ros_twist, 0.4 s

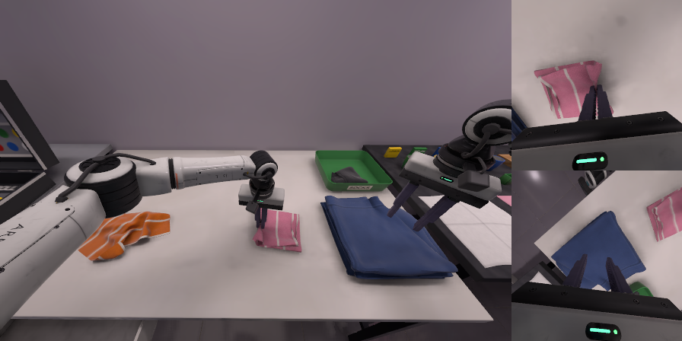R 411 -382 1002, 0 0 -100, 71 70 0, 46. L 491 -18 852, 0 0 -100, 16 99 0, 5. Base. Head 0 40. Camera 155 0 1376, 77 0 -64, 0 -100 0

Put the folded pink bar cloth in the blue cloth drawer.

right_twist: {linear: {x: 0.000, y: 0.000, z: 0.000}, angular: {x: 0.00, y: 0.00, z: 0.00}}
right_gripper: {position: 0.046}
left_twist: {linear: {x: -0.010, y: -0.014, z: 0.111}, angular: {x: 0.01, y: 0.02, z: 0.02}}
left_gripper: {position: 0.004}
cmd_vel: {linear: {x: 0.000, y: 0.000}, angular: {z: 0.000}}
head: {pan: 0.00, tilt: 0.00}
